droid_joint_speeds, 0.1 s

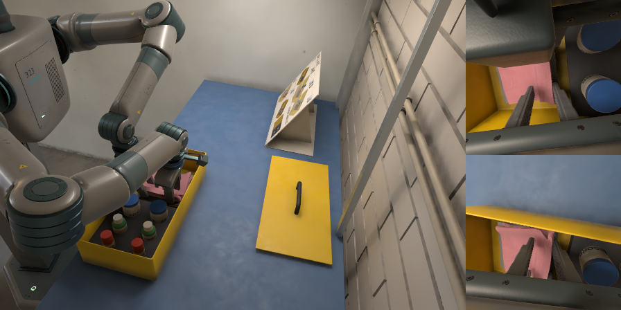R joints 92 44 -103 116 -86 69 82, 517 -154 43, -7 22 -97, -21 -96 -20, 40. L joints 108 -15 -116 103 97 -69 101, 432 -136 42, 15 17 -97, -19 -96 -20, 40. Torso joints 646. Base. Camera 684 -831 765, 1 78 -63, 100 4 6

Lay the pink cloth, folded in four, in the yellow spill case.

[0.00, 0.00, 0.00, 0.00, 0.00, 0.00, 0.00, 0.69, 0.01, 0.00, 0.01, 0.00, 0.01, -0.01, 0.00, 0.69, 0.000, 0.000, 0.000, 0.00]
